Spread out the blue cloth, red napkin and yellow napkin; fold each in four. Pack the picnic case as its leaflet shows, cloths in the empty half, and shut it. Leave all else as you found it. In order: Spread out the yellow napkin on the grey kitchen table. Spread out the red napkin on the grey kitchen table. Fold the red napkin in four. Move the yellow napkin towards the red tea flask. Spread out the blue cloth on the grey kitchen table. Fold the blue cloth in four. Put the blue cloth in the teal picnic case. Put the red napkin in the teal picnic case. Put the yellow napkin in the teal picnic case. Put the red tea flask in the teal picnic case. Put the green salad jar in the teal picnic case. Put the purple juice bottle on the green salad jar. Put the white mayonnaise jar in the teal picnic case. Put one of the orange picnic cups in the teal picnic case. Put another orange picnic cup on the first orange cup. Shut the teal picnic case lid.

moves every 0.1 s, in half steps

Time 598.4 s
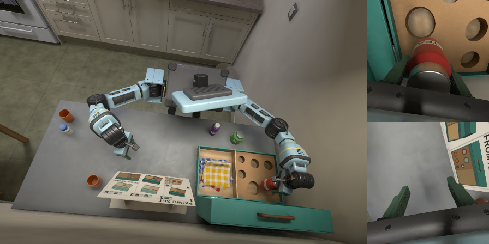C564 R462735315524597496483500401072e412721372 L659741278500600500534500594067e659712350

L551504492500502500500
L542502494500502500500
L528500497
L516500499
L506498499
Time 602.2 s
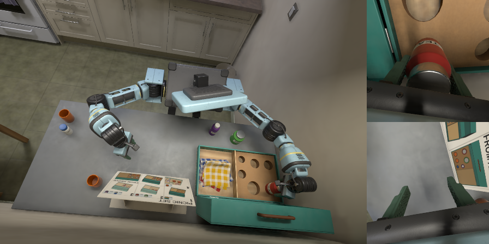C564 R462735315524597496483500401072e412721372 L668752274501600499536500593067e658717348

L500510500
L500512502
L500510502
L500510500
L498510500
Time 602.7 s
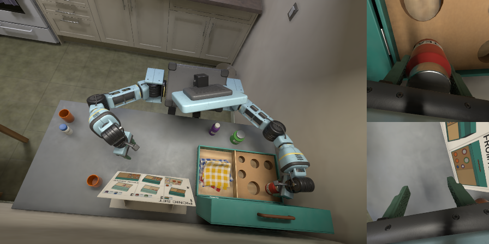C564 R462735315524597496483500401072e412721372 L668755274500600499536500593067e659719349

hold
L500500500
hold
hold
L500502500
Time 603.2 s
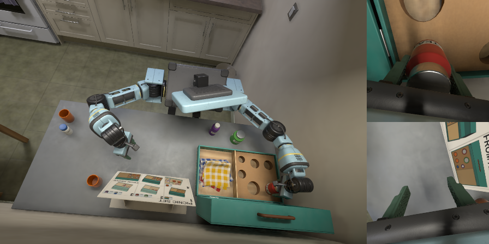C564 R462735315524597496483500401072e412721372 L668756274500600499536500593067e659719349

L500504502
L500506502
L500506500
hold
hold
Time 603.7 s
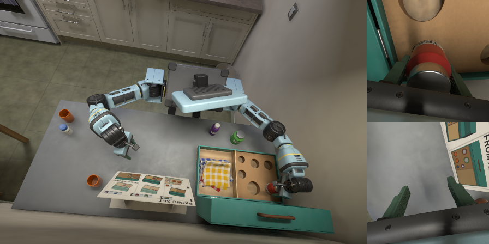C564 R462735315524597496483500401072e412721372 L668758274500600499536500593067e660720349

L498502500500500500516
hold
hold
L502500500
hold
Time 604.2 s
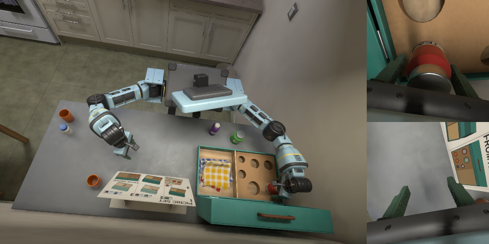C564 R462735315524597496483500401072e412721372 L668758274500600499536500593083e660720349

hold
hold
L500494500
L500486500
L500474500
L500464500
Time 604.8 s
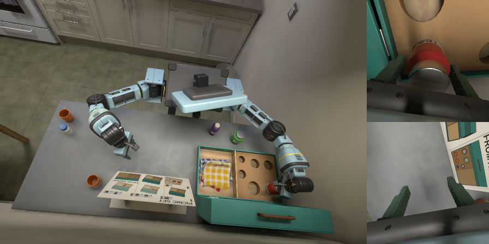C564 R462735315524597496483500401072e412721372 L668755274500600499536501593083e659719349

L500450500
L498440498500500500503
L494438501
L486444503
L471460506500496498500
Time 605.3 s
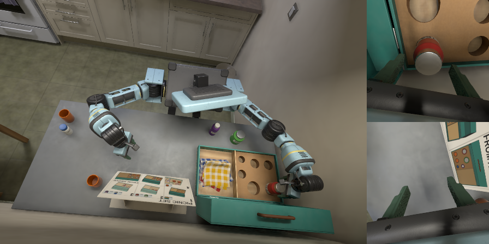C564 R462735315524597496483500401072e412721372 L667741274500600499536501593086e653711346

L451478509500494500500
L439488512500494500500
L435494512500492500503
L433496511500492502500e510496510
L431496513500494502500
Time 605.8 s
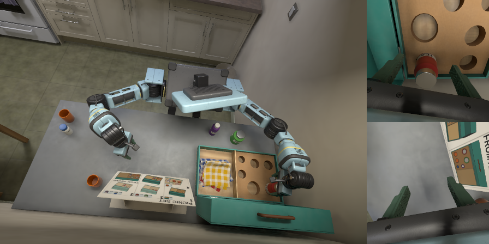C564 R462735315524597496483500401072e412721372 L651737277501600499530501595089e657710349

L431494513500494502500
L431496513502494502500
L434496515502492500500
L434498519500492500503
L440500528500492502500
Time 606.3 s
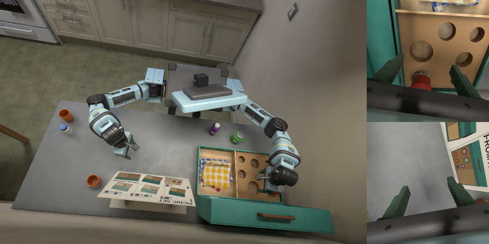C564 R462735315524597496483500401072e412721372 L633736281501600500524500597091e656710349

L443504533500492502500
L444506537500492502500
L442506539500492500500
L444506539500492500500
L448504536500494500500e500494502
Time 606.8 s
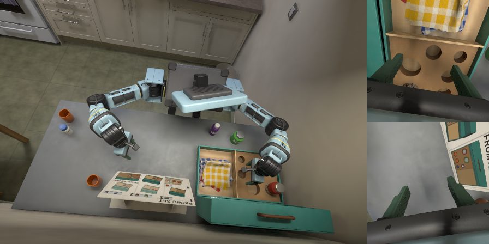C564 R462735315524597496483500401072e412721372 L618737291501600499516500599092e659711351

L455504531500494502503e500494502
L464502525500494502500e500496502
L475502517
L485502509502498500500
L493500503
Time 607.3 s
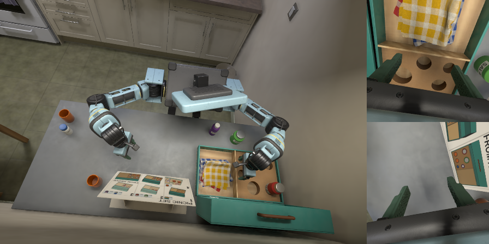C564 R462735315524597496483500401072e412721372 L610738297500600500512500599095e658710351

hold
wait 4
L502502498
hold
hold
hold
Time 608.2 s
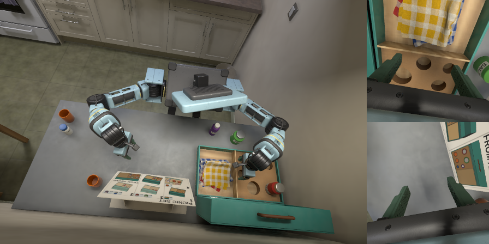C564 R462735315524597496483500401072e412721372 L610738297500600500512500599095e658710351

B496498501
B485493504
B471487507
B459481509
B455479510
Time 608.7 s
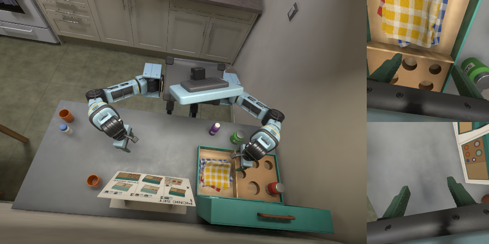C564 R459735327524597497486501401072e409721380 L607738312500600500510500600095e655710363

B459481510
B470486507
B486493503
hold
hold
